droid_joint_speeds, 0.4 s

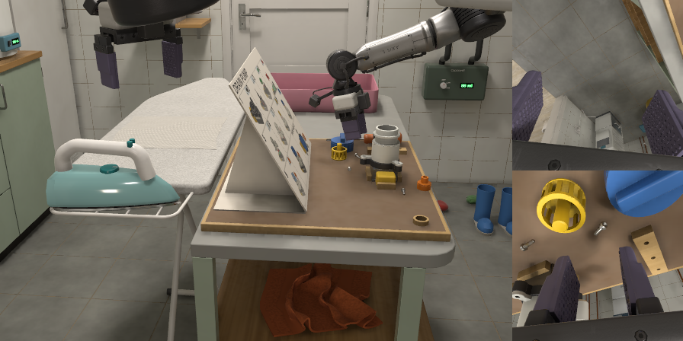R joints 49 26 -79 73 -117 86 23, 484 -179 87, -25 -10 -96, 41 -91 -1, 40. L joints -6 78 2 121 77 -92 30, 360 466 351, 0 0 -100, 0 -100 0, 94. Torso joints 600. Base. Camera -378 854 523, 72 -59 -38, -64 -77 -1

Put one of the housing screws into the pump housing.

[0.04, 0.14, -0.20, 0.33, -0.26, -0.44, -0.93, 0.57, 0.00, 0.00, 0.00, 0.00, 0.00, 0.00, 0.00, 0.00, 0.000, 0.000, 0.000, 0.000]
